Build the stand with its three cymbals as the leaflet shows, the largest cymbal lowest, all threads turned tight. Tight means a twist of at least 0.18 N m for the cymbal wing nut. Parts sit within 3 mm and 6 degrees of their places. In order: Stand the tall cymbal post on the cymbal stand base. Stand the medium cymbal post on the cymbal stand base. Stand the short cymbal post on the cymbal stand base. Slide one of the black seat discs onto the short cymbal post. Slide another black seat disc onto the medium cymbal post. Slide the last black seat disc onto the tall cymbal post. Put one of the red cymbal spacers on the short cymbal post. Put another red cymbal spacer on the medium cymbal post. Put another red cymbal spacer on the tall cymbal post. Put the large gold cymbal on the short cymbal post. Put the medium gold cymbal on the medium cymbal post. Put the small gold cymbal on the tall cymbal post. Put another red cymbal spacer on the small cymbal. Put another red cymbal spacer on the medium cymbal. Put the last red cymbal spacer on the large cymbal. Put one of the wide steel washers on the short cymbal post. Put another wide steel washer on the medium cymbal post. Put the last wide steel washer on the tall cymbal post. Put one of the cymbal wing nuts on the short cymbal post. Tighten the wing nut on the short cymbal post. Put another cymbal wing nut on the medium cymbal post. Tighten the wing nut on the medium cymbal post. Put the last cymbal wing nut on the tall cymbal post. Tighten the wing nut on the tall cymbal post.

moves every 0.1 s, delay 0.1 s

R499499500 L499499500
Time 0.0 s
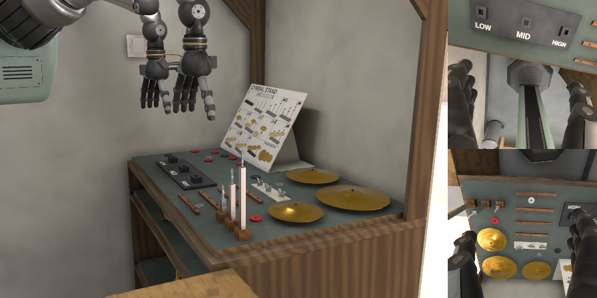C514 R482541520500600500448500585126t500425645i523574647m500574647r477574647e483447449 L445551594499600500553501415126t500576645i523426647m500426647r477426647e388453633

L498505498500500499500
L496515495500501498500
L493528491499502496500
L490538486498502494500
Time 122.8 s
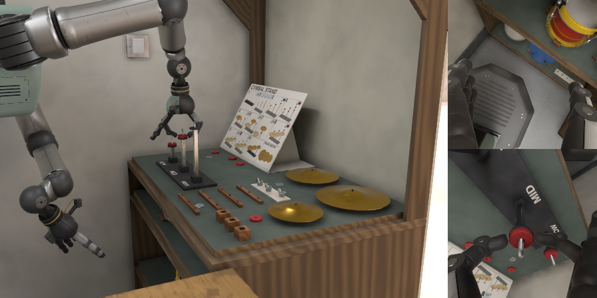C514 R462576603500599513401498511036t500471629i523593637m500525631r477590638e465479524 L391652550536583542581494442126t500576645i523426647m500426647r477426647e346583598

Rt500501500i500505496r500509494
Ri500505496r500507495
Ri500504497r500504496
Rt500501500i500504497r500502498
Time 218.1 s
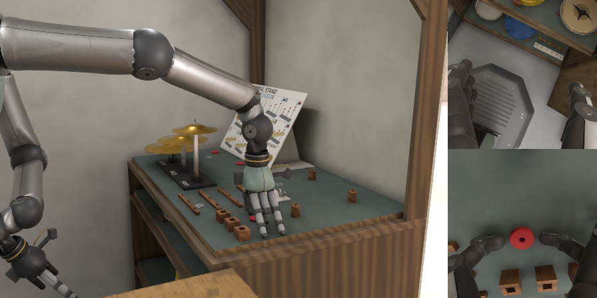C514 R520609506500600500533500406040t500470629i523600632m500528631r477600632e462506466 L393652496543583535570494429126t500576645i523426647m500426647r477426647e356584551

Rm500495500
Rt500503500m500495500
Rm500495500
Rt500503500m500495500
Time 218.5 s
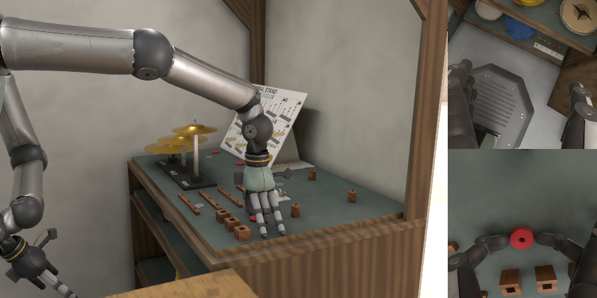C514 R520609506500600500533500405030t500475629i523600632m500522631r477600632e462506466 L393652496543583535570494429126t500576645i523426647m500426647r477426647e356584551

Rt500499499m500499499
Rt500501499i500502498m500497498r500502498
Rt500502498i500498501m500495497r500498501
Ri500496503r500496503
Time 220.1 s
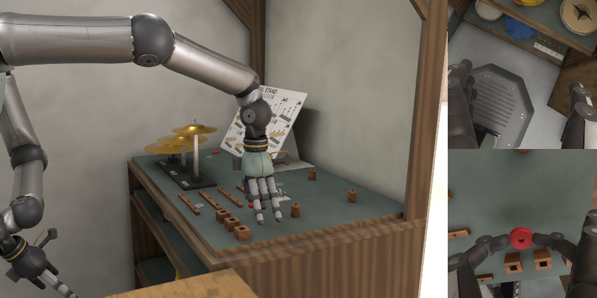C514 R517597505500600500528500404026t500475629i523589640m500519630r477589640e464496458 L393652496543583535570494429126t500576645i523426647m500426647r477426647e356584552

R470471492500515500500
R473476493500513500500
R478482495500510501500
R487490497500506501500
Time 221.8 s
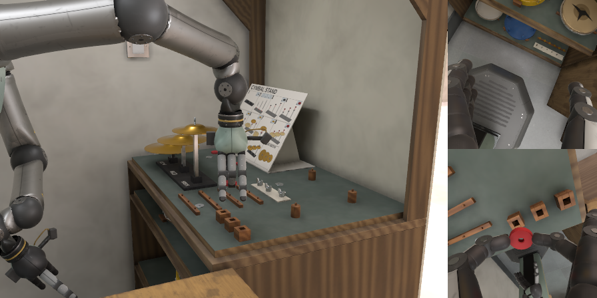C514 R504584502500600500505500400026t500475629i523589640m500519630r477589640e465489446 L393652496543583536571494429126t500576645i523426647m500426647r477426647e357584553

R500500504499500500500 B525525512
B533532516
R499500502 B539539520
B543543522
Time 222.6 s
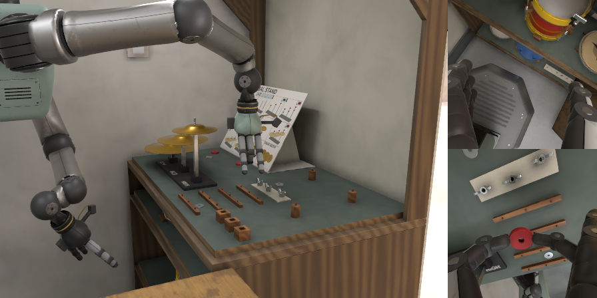C514 R517584562500600500516500401026t500475629i523589640m500519630r477589640e485489505 L407652545539583540578494438126t500576645i523426647m500426647r477426647e365584599

B538538519
B532532516
B525525513
B517516509
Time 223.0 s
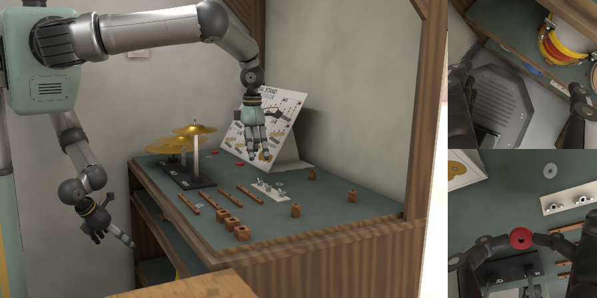C514 R520584593500600499521500402026t500475629i523589640m500519630r477589640e491489531 L412652569537583542581493442126t500576645i523426647m500426647r477426647e367584619

B509508504
hold
hold
hold
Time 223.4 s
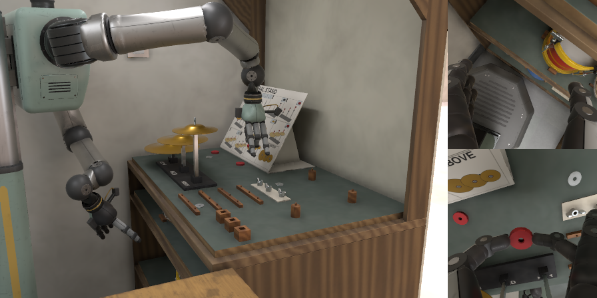C514 R521584599500600500522500403026t500475629i523589640m500519630r477589640e492489534 L413652574536583542582494443126t500576645i523426647m500426647r477426647e367584622

hold
hold
hold
hold
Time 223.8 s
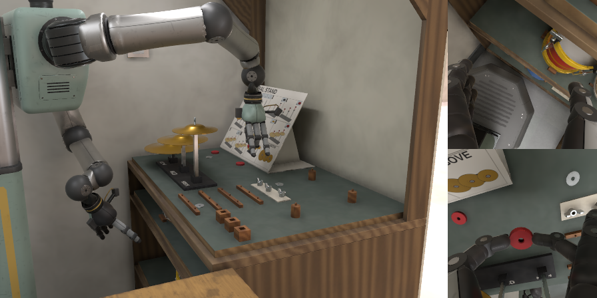C514 R521584599500600500522500403026t500475629i523589640m500519630r477589640e492489535 L413652574536583542582494443126t500576645i523426647m500426647r477426647e367584622

hold
R491482497500506500500e498485495
R483466494500512500500e496470488
R478456491500515499500e494465483
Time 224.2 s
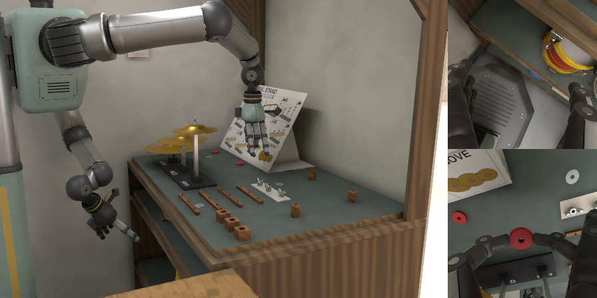C514 R519579598500600500516500401026t500475629i523589640m500519630r477589640e491482532 L413652574536583542582494443126t500576645i523426647m500426647r477426647e367584622

R475454489500517500500e492465482
R474454488500518500500e489464483
R473455488500519501500e487464482
R470459488500519501500e485467483
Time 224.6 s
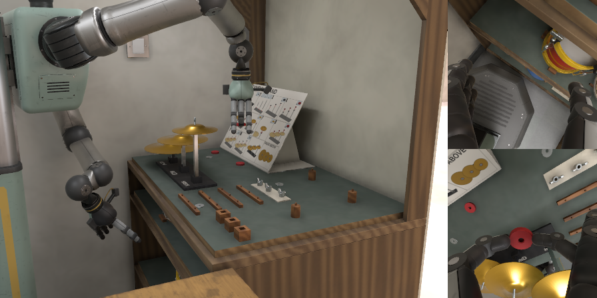C514 R509560592501600500491500400026t500475629i523589640m500519630r477589640e487467523 L413652574536583542582494443126t500576645i523426647m500426647r477426647e367584622

R468462487500518501500e486472481
R464468484499518500500e485474480
R461474483500518500500e487481478
R457485481500518501500e491492476
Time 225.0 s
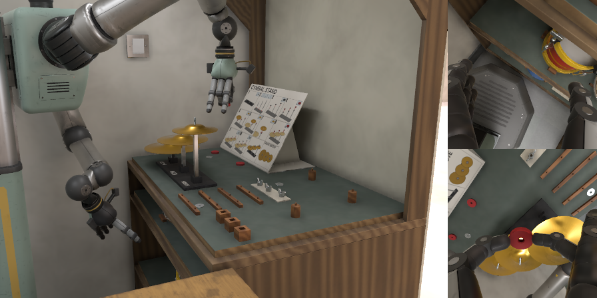C514 R495546585501600500464501407026t500475629i523589640m500519630r477589640e481456513 L413652574536583542582494443126t500576645i523426647m500426647r477426647e367584622

R455493480500517501500e492494477
R462498483499514501500e491491483
R471499488500510501500e493494489
R483500494
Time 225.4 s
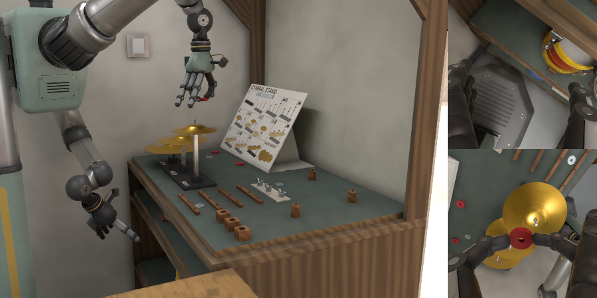C514 R479543577501600500443501418026t500475629i523589640m500519630r477589640e477453504 L413652574536583542582494443126t500576645i523426647m500426647r477426647e367584622

R493499498
hold
R499499501499500500500
hold
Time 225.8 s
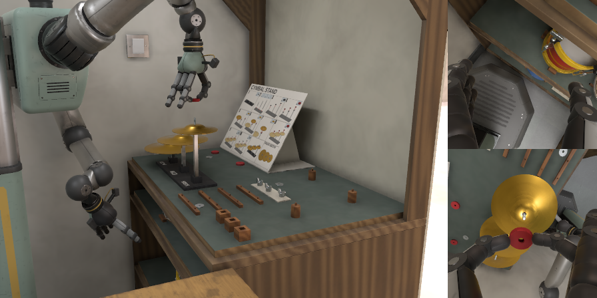C514 R476543576500600500442500419026t500475629i523589640m500519630r477589640e477453504 L413652574536583542582494443126t500576645i523426647m500426647r477426647e367584622

R498499501500500500500
R499501499
R500508496
R502515493
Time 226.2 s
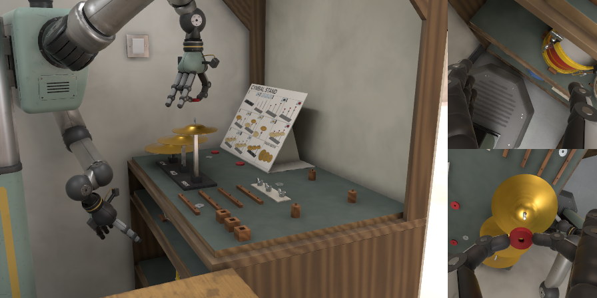C514 R476544576500600500441500419026t500475629i523589640m500519630r477589640e478454503 L413652574536583542582494443126t500576645i523426647m500426647r477426647e367584622

R502519493
R500518495
R497514498
R496510501
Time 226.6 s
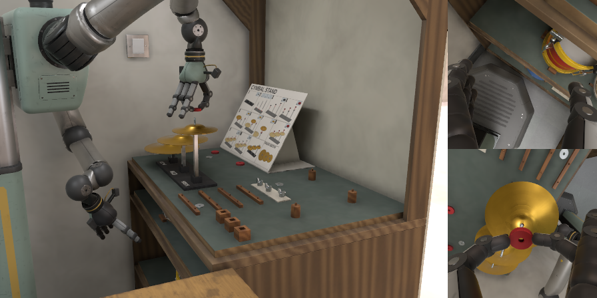C514 R477552573500600500441500419026t500475629i523589640m500519630r477589640e480458503 L413652574536583542582494443126t500576645i523426647m500426647r477426647e367584622

R496505502
hold
hold
hold
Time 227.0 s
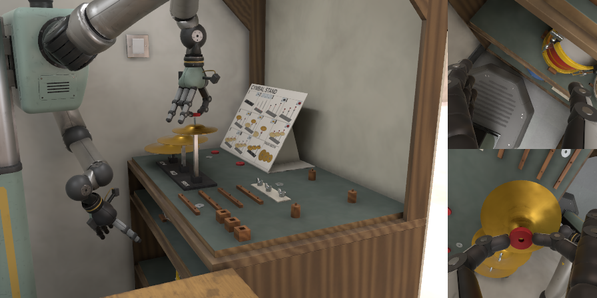C514 R477554573500600500441500419026t500475629i523589640m500519630r477589640e480459503 L413652574536583542582494443126t500576645i523426647m500426647r477426647e367584622

R499499501
R499500502
R498501502
R497502501
R497502501
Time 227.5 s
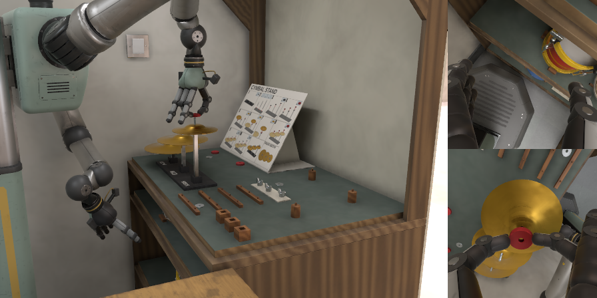C514 R476555574500600500441500419026t500475629i523589640m500519630r477589640e481459504 L413652574536583542582494443126t500576645i523426647m500426647r477426647e367584622

R498501501
hold
R498500500
hold
hold
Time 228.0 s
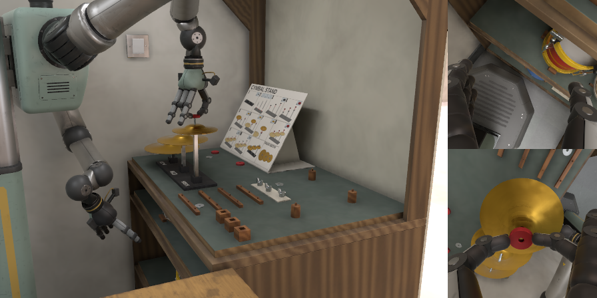C514 R476556574500600500441500419026t500475629i523589640m500519630r477589640e481459504 L413652574536583542582494443126t500576645i523426647m500426647r477426647e367584622

hold
hold
R499499501
hold
R499499501
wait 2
R499502500
R499506500
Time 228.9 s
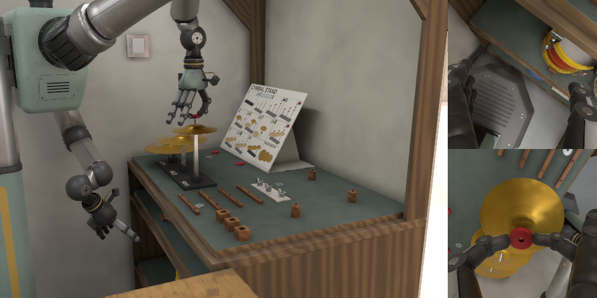C514 R476556574500600500441500419026t500475629i523589640m500519630r477589640e481459505 L413652574536583542582494443126t500576645i523426647m500426647r477426647e367584622

R499510500
R499511500t500503499i500501499m500496499r500501499
R498507500t500501500i500501500m500499500r500501500
Rt500499500m500501500
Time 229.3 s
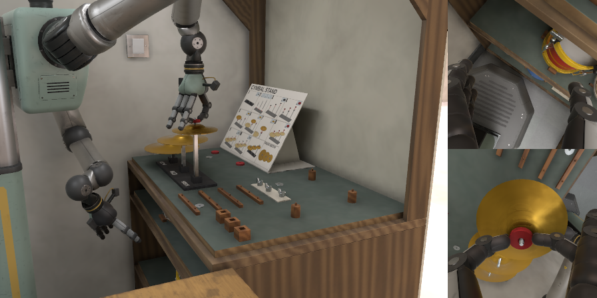C514 R477560574500600500441500419026t500475629i523588641m500520631r477588641e483462506 L413652574536583542582494443126t500576645i523426647m500426647r477426647e367584622

R498499500i500501499r500501499
Rt500499500
Rt500498500m500501500
Rt500496500m500503500
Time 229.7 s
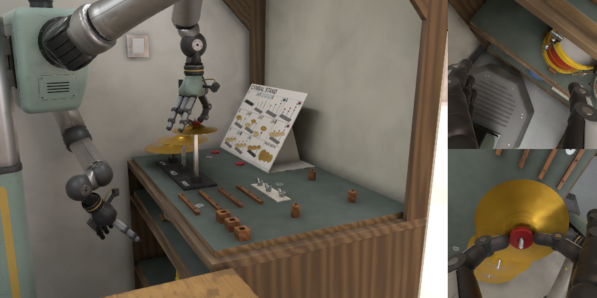C514 R476560574500600500441500419029t500474629i523589640m500521631r477589640e483462505 L413652574536583542582494443126t500576645i523426647m500426647r477426647e367584622

Rt500496500m500504500
Rt500498500i500504497m500504500r500504497
Rt500500499i500509493r500509493
Rt500501500i500511492r500511492
